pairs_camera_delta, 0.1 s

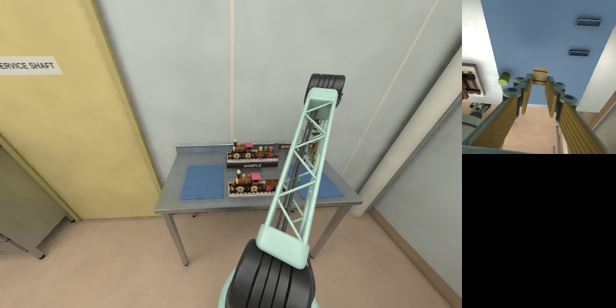R 560 66 1086, 2 99 17, 100 -2 0, 27. Base. Camera 1691, 0 -82 -57

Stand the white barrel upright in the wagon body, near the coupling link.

position x=-30 y=+4 z=-16 rotation rx=-6.0 ry=+11.2 rz=+10.2 grip=-7 | base forward=+0 left=+0 turn_left=+0.0
